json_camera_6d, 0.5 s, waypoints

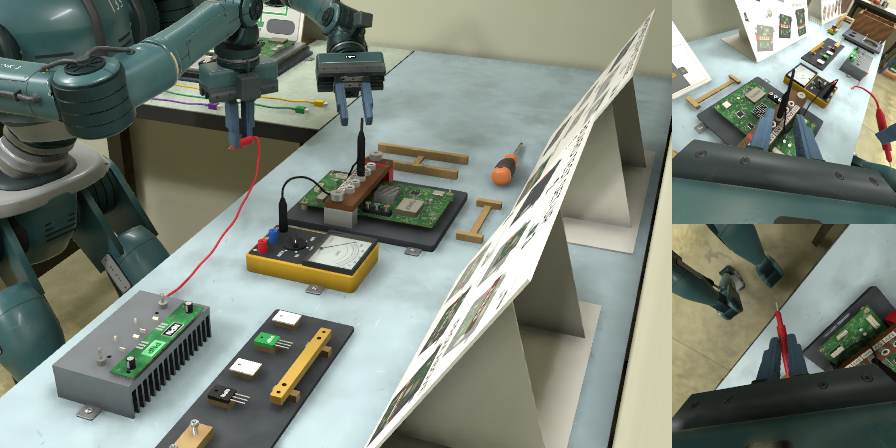R -149 -136 1348, -2 87 49, 86 -23 45, 11. L 33 -173 1382, 10 84 -54, -99 5 -10, 28. Base. Camera 1413, 0 -89 -46
{"right": {"position": [-0.149, -0.136, 1.348], "rotation": [-0.505, -0.434, 0.746, 0.863, -0.229, 0.450], "gripper": 0.011}, "left": {"position": [0.033, -0.173, 1.382], "rotation": [0.059, -0.546, -0.836, -0.994, 0.049, -0.101], "gripper": 0.028}, "base": [0.000, 0.000, 0.000]}

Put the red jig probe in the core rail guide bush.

{"right": {"position": [-0.058, -0.145, 1.323], "rotation": [-0.687, 0.182, 0.704, 0.619, -0.360, 0.698], "gripper": 0.000}, "left": {"position": [0.033, -0.173, 1.382], "rotation": [0.058, -0.547, -0.835, -0.994, 0.048, -0.101], "gripper": 0.028}, "base": [0.000, 0.000, 0.000]}
